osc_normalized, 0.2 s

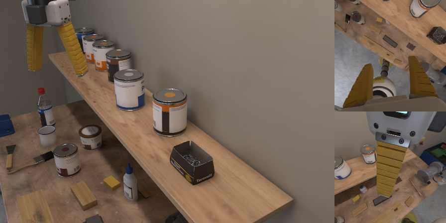R 444 -199 667, 1 0 -100, -2 -100 0, 100. Camera -170 -613 942, 85 21 -48, 23 -97 0

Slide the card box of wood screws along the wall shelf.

[-0.008, -0.215, -0.104, -0.022, -0.056, -0.100, -0.64]
